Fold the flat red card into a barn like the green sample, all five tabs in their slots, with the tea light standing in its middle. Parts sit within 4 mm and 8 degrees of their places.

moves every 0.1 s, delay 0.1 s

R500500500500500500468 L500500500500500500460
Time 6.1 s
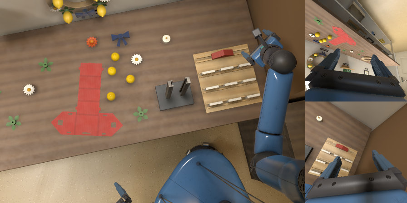C581 R590785350493584554566463565094e584750240 L457786215455575548429502430094e540747129

R493500502500499501500 L501498500503495495460
R482500506499497503500 L502495500508487488460
R469500510499495505500 L503492501514478480460
R458500514498494507500 L505490502518471473463
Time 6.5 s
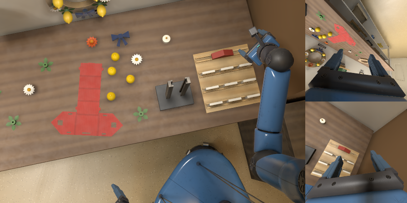C581 R583785352487584553565467568070e584750243 L458784215459577549445522419063e539747130

R454500516498494508500 L506489502519467469500
R452500517498493508500 L506489502518466468500
R452501516497493508500 L506489502517467468500
R453500515497493508500 L507488502516467468500
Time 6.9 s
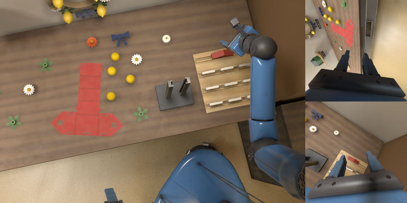C581 R562786360472583548561477576062e582749253 L461780215471580553509557418041e538748134

R453500515497493508500 L508488502515467467500
R453501515497494507500 L508489502514468466500
R453501515496494507500 L508489502512469467500
R453501515496494507500 L509489502510469467500
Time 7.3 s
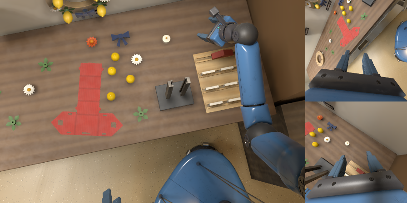C581 R541786366459582540555487582062e578746265 L464775216485580558571550451041e536749137

R453501515496494507500 L510490503509469466500
R454501514496494507500 L511491503508471465500
R462500512496496506500 L510493503506476471500
R475500508497497504500 L507496502503484481500
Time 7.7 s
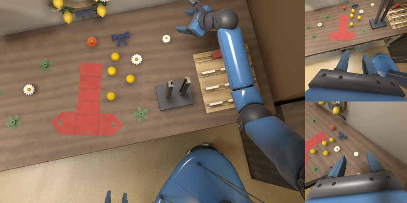C581 R521787373448580531549498587062e572740277 L469771218498577564599509493041e535749139

R487500504 L505498500501492490500
R496500501500500501500
hold
L500500500500500500500
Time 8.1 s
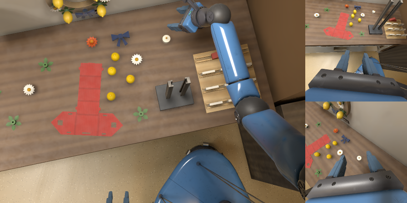C581 R518787374446579530548500588062e571738280 L470770218500577564600500500041e535749139

hold
hold
R500501500 L500501500
R500505500e500505500 L500505500e500506500
R500511500e500512501 L500511500e500512500
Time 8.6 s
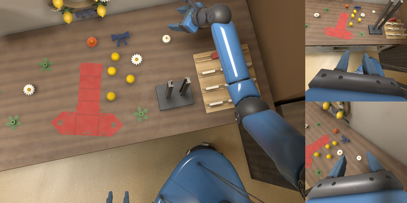C581 R518787374446579530548500588062e571739280 L470771218500577564600500500041e534750139

R500516500e500517500 L500516500e500518500
R500520500e500519500 L500520500e501519500
R500524500e500520500 L500524500e502519499
R500524500e500519501 L500524500e502519499
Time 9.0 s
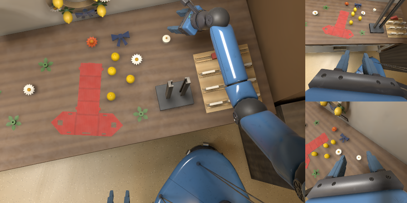C581 R518796374446579530548500588062e571747280 L470779218500577564600500500041e535758139

R500520500e500519501 L500521499e501519500
R500517500e500519500 L500518499e500520500
R500518499e500520500 L501518500e500520500
R500520499e500520500 L500519500e500520500
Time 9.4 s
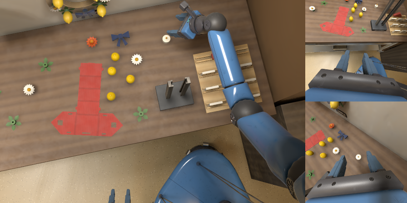C581 R518805374446579530548500588062e571756280 L470789218500577564600500500041e535767139

R500519500e500520500 L500519500e500520500
R500519500e500520501 L500519500e500520500
R501520500e500520501 L500520500e501520500
R501519500e500520500 L500519500e500520500
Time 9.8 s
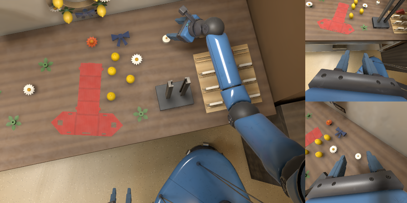C581 R518814374446579530548500588062e571765280 L470797218500577564600500500041e535776139

R500519500e500520500 L500519500e500520500
R500519500e500520500 L500519500e500520500
R500519500e500520500 L500519500e501520500
R500519500e500520500 L500519500e501520500
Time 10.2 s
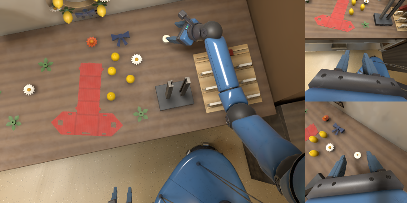C581 R518823374446579530548500588062e571774280 L470806218500577564600500500041e535784139

R500519500e500520500 L500519500e501520500
R500519500e500520500 L500520499e501520500
R500520499e500520500 L500520499e501520500
R500518499e500520500 L501518500e500520500
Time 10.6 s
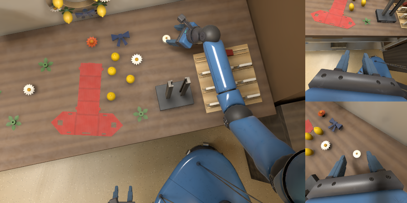C581 R518832374446579530548500588062e571783280 L470815218500577564600500500041e535793139

R500513500e500520500 L500513500e499520501
R500507500e500513501 L500507500e499514501
hold
hold
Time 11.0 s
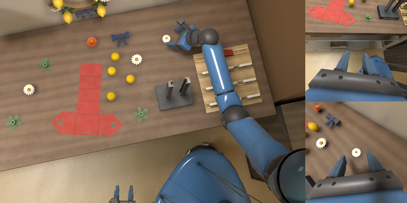C581 R518837374446579530548500588062e571788280 L470820218500577564600500500041e534799140

hold
hold
R493510504
R487520507
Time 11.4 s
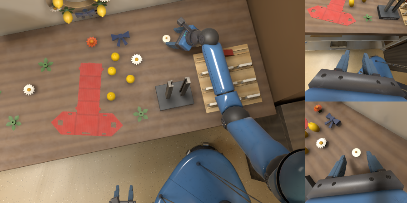C581 R518837374446579530548500588062e570787281 L470820218500577564600500500041e534799140

R484523508
R485522507500500500494
R489516505
R494509503
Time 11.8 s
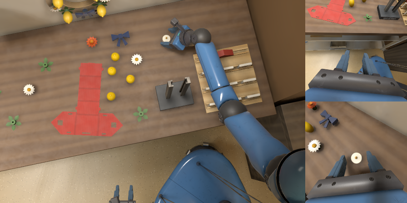C581 R511847378446579529548500588062e567783287 L470820218500577564600500500041e534799140

R497504502500500500494
hold
R500500500500500500494
hold
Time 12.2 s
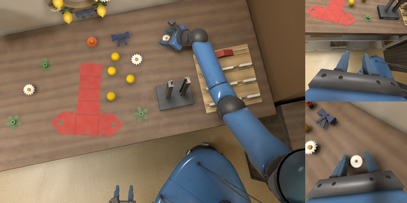C581 R510849378446579529548500588045e566782288 L470820218500577564600500500041e534799140

R500499500500500500494
hold
R500500499500500500494
hold
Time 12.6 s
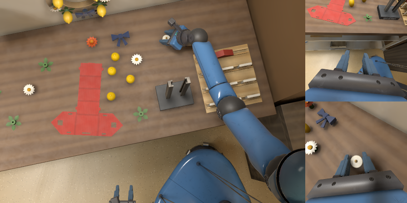C581 R510848378446579529548500588035e566782288 L470820218500577564600500500041e534799140

R500500500500500500494
hold
hold
hold
R500496500
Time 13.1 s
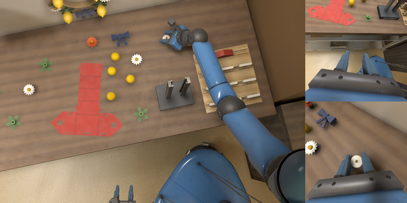C581 R510848378446579529548500588034e566782288 L470820218500577564600500500041e534799139

R500490500
R500474499500499500500
R499458498500498501500
R499446495500497502500
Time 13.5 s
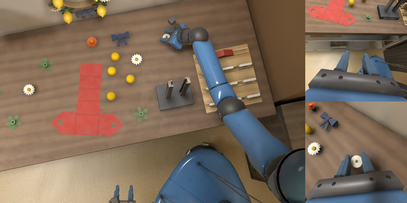C581 R510840378446579529547500588034e567784286 L470820218500577564600500500041e534799140

R498441492501496502500
R496440488501494502500
R494441484500493503500
R493442479500492504500
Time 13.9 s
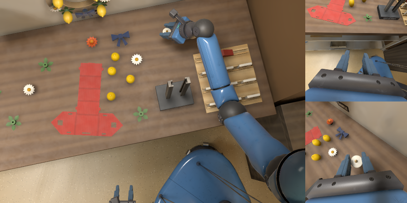C581 R508814374442577526541500591034e567785284 L470820218500577564600500500041e534799140

R492444474500491504500
R491448468501491504500
R489451462501490504500
R487457456500490505500
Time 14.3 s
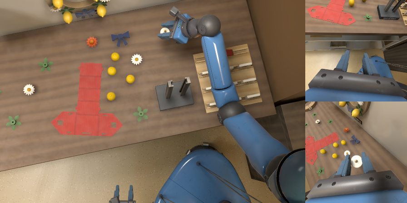C581 R505791361434573520530501596034e567785283 L470820218500577564600500500041e534799140

R486462452500490505500
R486469447500490504500
R485475444501491504500
R484482442501492504500
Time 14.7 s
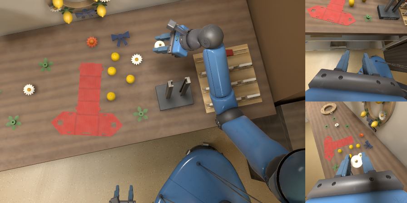C581 R499775340428569511516501599034e565788277 L470820218500577564600500500041e534799140

R484488440500492504500
R484494439500492503500
R484498441500493503500 L500500500
R487500449500494503500
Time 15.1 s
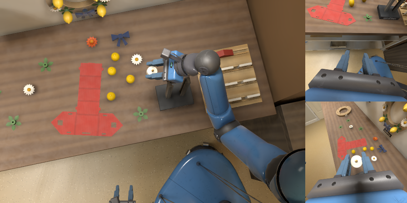C581 R492771314424565504505500600034e564793265 L470820218500577564600500500041e534799139

R490502461499496502500
R494502479499498501500
hold
R500500500
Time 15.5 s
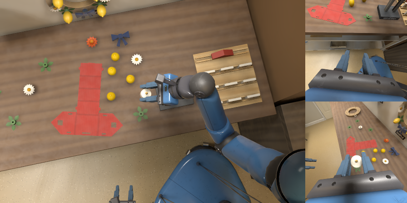C581 R488771300422563500501500600034e565795259 L470820218500577564600500500041e534799140

hold
hold
B501503497
B504509491
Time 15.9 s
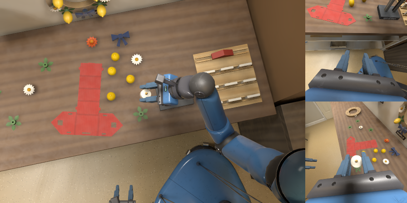C581 R488771300422563500500500600034e565795259 L470820218500577564600500500041e534799139

B508515484
B511521477
B513527471
B516533466
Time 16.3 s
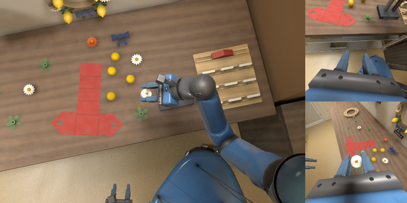C581 R488771301422563504506500600034e562795254 L465820220504577564600500494041e523799137

B519537460
B522541455
B524545450
B526550445
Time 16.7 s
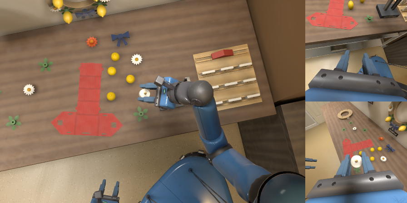C581 R487771301424563514519500598034e554795246 L454820224512577563598500481041e499799135

B528553441
B530556439
B532558436
B533560434
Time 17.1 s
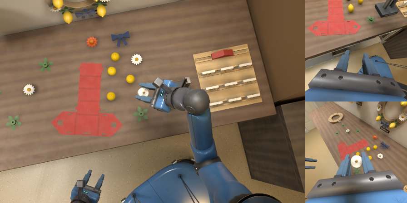C581 R486771303428563528537500593034e541795236 L439820233523577560593500464041e466799137

B533561432
B534562431
B534562431
B534562431
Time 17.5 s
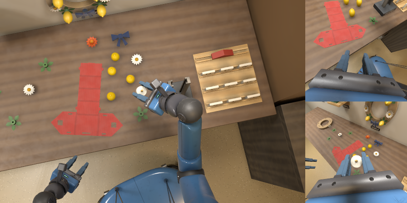C581 R485771305435563543555500583034e525795228 L424820246535577553583500445041e430799147

B533561433
B532560434
B531557436
B530554439
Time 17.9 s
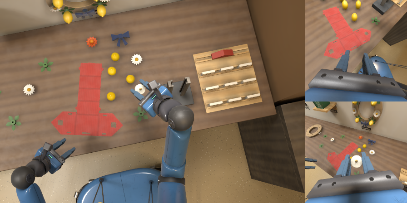C581 R484771307446563555571500570034e508795223 L413820262546577545570500429041e399799164

B528552443
B525549447
B523545451
B521540456
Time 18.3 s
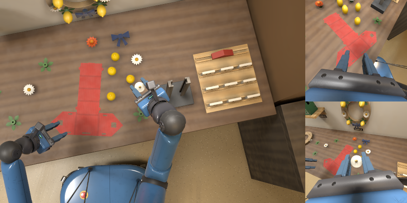C581 R484771309456563564582500557034e493795222 L406820278553577536557500418041e376799182

B518535461
B515530467
B512525473
B509519479
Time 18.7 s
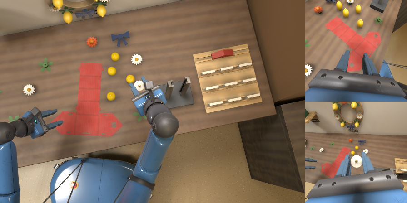C581 R484771311464563568588500547034e484795223 L403820288557577530547500412041e364799195

B506513486
B503507493
hold
hold
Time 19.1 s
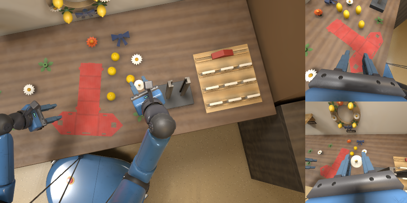C581 R484771311466563570590500543034e482795223 L402820291558577528544500410041e361799199

R489513494499494499500 L505500511500503501500
R475528489499488498500 L509501524499506501500
R464538486498484497500 L511502533498508501500
R459542483498481496500 L513503538498509501500
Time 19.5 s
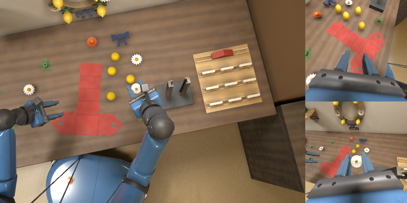C581 R478779307459565565584499554034e477798216 L406820298558578524538500408041e362800212

R458543481498479496500 L514503539498510501500
R459542480497479497500 L514503538498510501500
R459541479497479497500 L514504538499509502500
R458541479497479496500 L514505538499509502500
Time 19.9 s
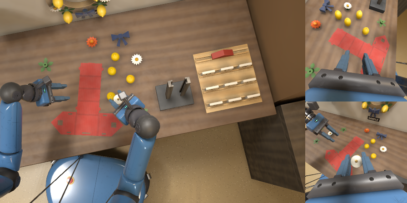C581 R459799299446570547563497577034e471800206 L412822315560579512524497403041e366798235

R458542480497479496500 L514506538499509501500
R459542480498479497500 L513507538498509501500
R460542480498479497500 L513509537498509502500
R461542481498480496500 L513511536499509502500
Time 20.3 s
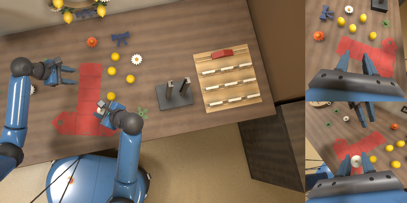C581 R440817290438574525535498594034e469800200 L418825332559581501510495401041e370789256

R464543481498481496500 L512516534499508501500
R468543483498483497500 L510521530499507501500
R478537488498488498500 L505522519500505501500
R488528494499493499500 L502519508
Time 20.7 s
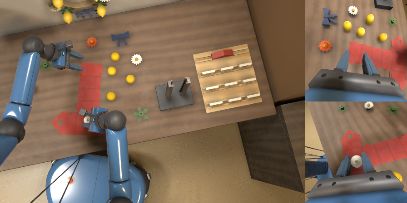C581 R425837283438578505508500600034e468800201 L424833346557582492497493400041e374777273

R495514497 L500512502
R499503499
hold
hold
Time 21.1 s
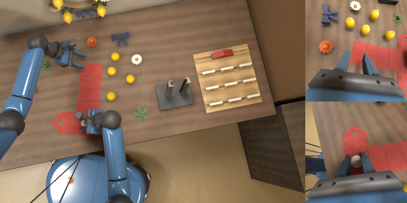C581 R423842282438579502504500600034e468800201 L424837347557582492496493400041e375776274

R500500500
hold
R500504500 L500502499
R500513501 L500508499
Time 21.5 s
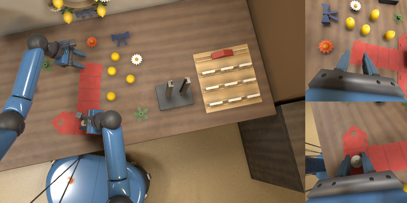C581 R423843282438579502504500600034e468800201 L424837347557582493497493400041e375776274

R500516501 L500512499
R500510500 L500513500
R500504500500500500511 L500511500
hold
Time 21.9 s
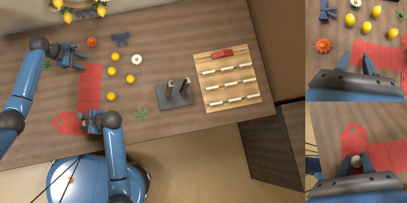C581 R423848282438578502504500600034e468800201 L424843347557582492497493400041e375775275

hold
L500500500
hold
hold
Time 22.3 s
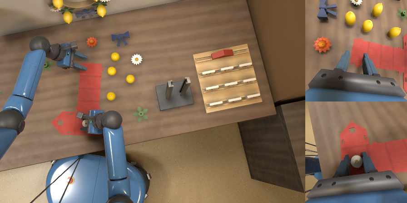C581 R423848282438578502504500600045e468800201 L424843347557582492497493400041e375775276

R505499500500500500505 L500501500
R516497499 L500503500
R522497499500500504494 L500505500
R520498500500500514500 L500507500
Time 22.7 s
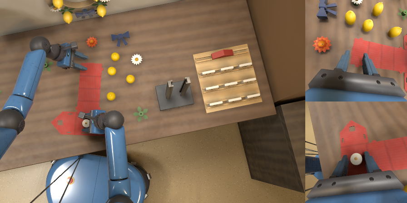C581 R427847282437578502504500600050e469800201 L424844347557582493497493400041e375774276

R516500501501500520500 L500507500
R512499502501501518500 L500506500
R508500501501500512494 L500505500
R503504500500500506500 L500504500
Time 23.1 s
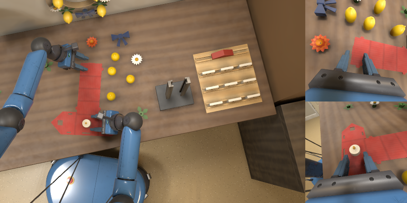C581 R434847282420559504505500600038e470800202 L424848347557582492497493400041e375773278

R500506500500500501494 L500503500
R500507500 L500505499
R500507500500500499494 L500504500
hold
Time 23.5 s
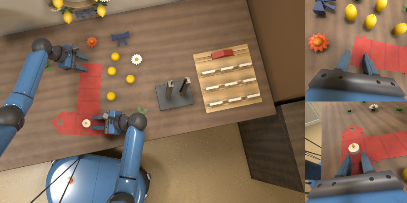C581 R434848283418557504504499600026e470800203 L424849347557582493497493400040e375772279

R500507498499500499500
hold
hold
R499507499 L500502497
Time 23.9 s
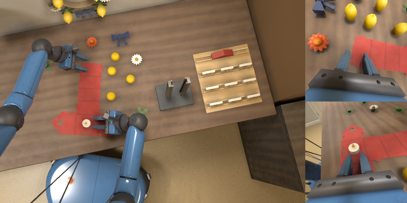C581 R434848283417556504504499600026e470800203 L424849347557582493497494400040e375772279

L500501494
L501501493
L501501493
L500501495
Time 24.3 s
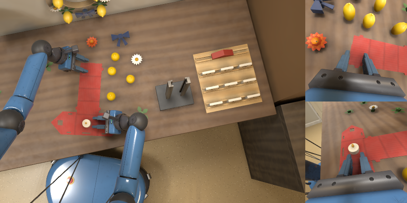C581 R434848283417556504504499600026e470800204 L424849345557582493497494400041e375776275

L501500497
L501499497
L501496497
L501494497
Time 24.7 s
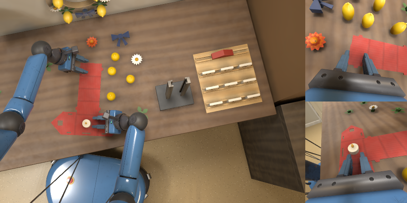C581 R434848283417556504504499600026e470800204 L423849345557582494497494400042e375777274

L501492496
L501491495
L501491494
L501493493
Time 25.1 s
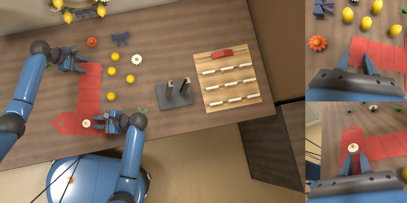C581 R434848283417556504504499600026e470800203 L423844344557582494497495400042e374779271

L501494492498501500500
L501494492
L501495493
L502501501
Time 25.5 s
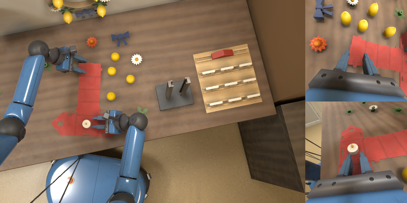C581 R434848283417556504504499600026e470800203 L423841342557582494497494400042e374781269

L502507511
L500511514
L497513511
L497512505
